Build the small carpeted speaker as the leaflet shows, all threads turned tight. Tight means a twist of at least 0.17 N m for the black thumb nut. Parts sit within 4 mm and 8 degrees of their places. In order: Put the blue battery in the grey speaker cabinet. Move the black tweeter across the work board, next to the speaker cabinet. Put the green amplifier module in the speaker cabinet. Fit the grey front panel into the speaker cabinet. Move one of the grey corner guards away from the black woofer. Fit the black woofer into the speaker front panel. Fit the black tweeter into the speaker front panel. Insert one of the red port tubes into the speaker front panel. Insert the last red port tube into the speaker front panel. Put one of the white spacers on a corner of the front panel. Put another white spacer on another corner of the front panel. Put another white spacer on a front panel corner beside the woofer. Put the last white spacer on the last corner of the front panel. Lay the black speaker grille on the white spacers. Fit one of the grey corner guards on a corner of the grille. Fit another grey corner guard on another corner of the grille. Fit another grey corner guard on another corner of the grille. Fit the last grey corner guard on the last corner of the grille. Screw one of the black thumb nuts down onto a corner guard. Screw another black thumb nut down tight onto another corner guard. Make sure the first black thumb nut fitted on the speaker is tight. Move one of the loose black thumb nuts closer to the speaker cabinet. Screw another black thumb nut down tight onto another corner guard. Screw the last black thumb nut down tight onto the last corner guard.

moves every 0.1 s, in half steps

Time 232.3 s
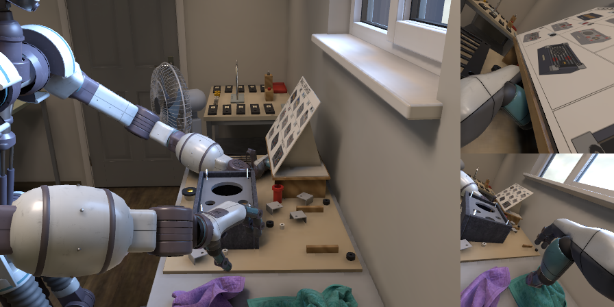C522 R500641456532588534560453565081t521507653i534609655m509608655e370573376 L554679652597522496496499400063t520479653i533388658m509404654e404634669

L476496465499502498500
L476494465503504503500
L475496469505506505500
L474496473503506503500
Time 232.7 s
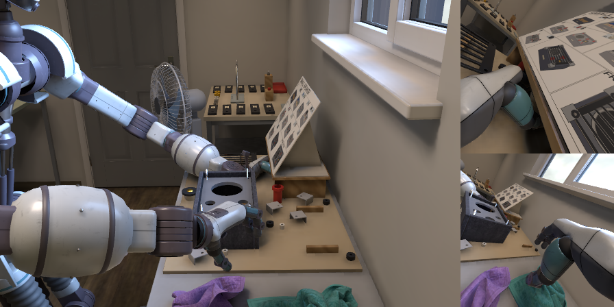C522 R500641456532588534560453565081t521507653i534609655m509608655e370573376 L549679645597523493493500400063t520479653i533388658m509404654e402634671

L471498476503506503500t504480496i501495498m499516496
L465496477501506502500
L457496481500508502500e477490527
L452496484500508502500e473486533
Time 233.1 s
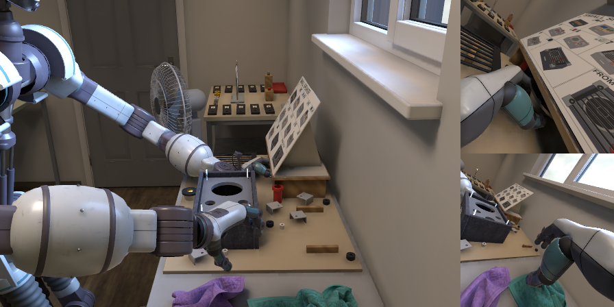C522 R500641456532588534560453565081t521507653i534609655m509608655e370573376 L542679640596525489489501401063t521479653i533387658m509404654e397634674

L451496488500508502500
L449494489500508502500
L449492491500508500500
L449494491500508500500
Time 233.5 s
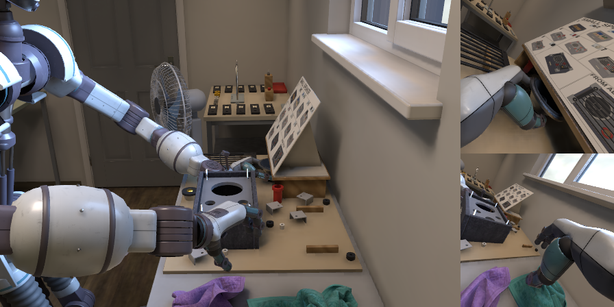C522 R500641456532588534560453565081t521507653i534609655m509608655e370573376 L532678637595527484483501401063t521479653i533387658m509404654e390631681

L448498493500508500500
L448498495500508500500e470482530
L447496497500506498500e472480528
L448496495500506498500
